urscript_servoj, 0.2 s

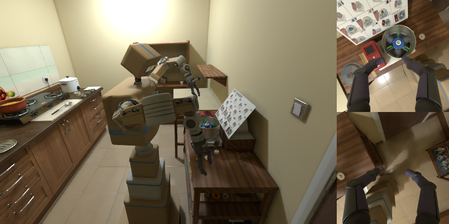R joints 129 44 -124 126 -74 -2 -79, 398 -339 281, 31 -14 -94, -42 -91 0, 57, tips 0 -37 146, 0 37 146. L joints 147 65 -121 125 -72 14 -141, 396 342 381, 43 -18 -89, -38 -92 0, 40, tips 0 29 146, 0 -27 147. Torso joints 545. Base. Camera 291 -891 822, -10 90 -43, 99 10 -4
servoj([2.2518, 0.7699, -2.1649, 2.1918, -1.2859, -0.0264, -1.3833]) # right
rq_move(139) # right
set_thumb([0.000, -0.037, 0.146]) # right
set_index([0.000, 0.037, 0.146]) # right
servoj([2.5718, 1.1344, -2.1063, 2.1803, -1.2534, 0.2485, -2.4597]) # left
rq_move(175) # left
set_thumb([0.000, 0.029, 0.146]) # left
set_index([0.000, -0.027, 0.147]) # left
set_torso([0.545])
set_base([0.000, 0.000, 0.0000])

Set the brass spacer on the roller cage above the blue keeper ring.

servoj([2.2519, 0.7685, -2.1648, 2.1919, -1.2867, -0.0256, -1.3819]) # right
set_thumb([0.000, -0.038, 0.146]) # right
set_index([0.000, 0.036, 0.146]) # right
servoj([2.5728, 1.1367, -2.1060, 2.1824, -1.2537, 0.2476, -2.4594]) # left
rq_move(174) # left
set_index([0.000, -0.028, 0.147]) # left
set_base([0.007, 0.004, -0.0498])
